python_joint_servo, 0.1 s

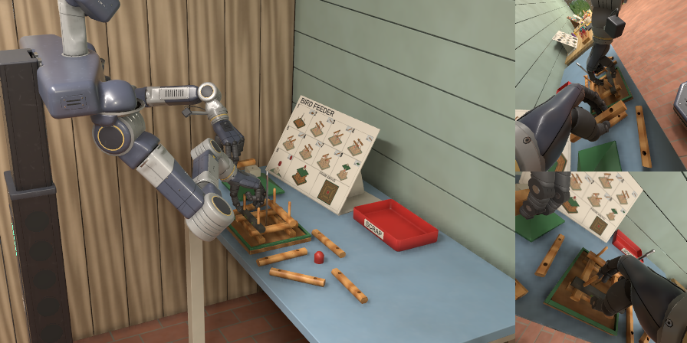R joints 34 48 -94 104 9 -80 69, 485 -54 93, 10 0 -100, 100 1 10, 38, tips 15 20 124, 24 73 125, 7 73 125, -10 41 66, -21 39 59. L joints 50 65 -82 86 97 -68 -52, 488 117 156, 1 -10 -100, -16 98 -10, 17, tips 15 -29 124, 24 -61 125, 7 -61 125, -10 -43 56, -22 -42 51. Torso joints 602. Base. Camera -256 -1772 1021, 38 84 -40, 91 -41 1
right.servo_j([0.602, 0.839, -1.640, 1.811, 0.150, -1.392, 1.212])
right.gripper.move(0.038)
right.move_thumb(0.015, 0.020, 0.124)
right.move_index(0.024, 0.073, 0.125)
right.move_middle(0.007, 0.073, 0.125)
right.move_ring(-0.010, 0.041, 0.066)
right.move_little(-0.021, 0.039, 0.059)
left.servo_j([0.868, 1.133, -1.424, 1.505, 1.691, -1.182, -0.908])
left.gripper.move(0.017)
left.move_thumb(0.015, -0.029, 0.124)
left.move_index(0.024, -0.061, 0.125)
left.move_middle(0.007, -0.061, 0.125)
left.move_ring(-0.010, -0.043, 0.056)
left.move_little(-0.022, -0.042, 0.051)
torso.move(0.602)
base.move(0.000, 0.000, 0.000)

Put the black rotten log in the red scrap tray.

right.servo_j([0.608, 0.832, -1.648, 1.804, 0.143, -1.381, 1.213])
left.gripper.move(0.002)
left.move_thumb(0.017, -0.048, 0.117)
left.move_index(0.022, -0.051, 0.121)
left.move_middle(0.005, -0.050, 0.121)
left.move_little(-0.021, -0.041, 0.051)
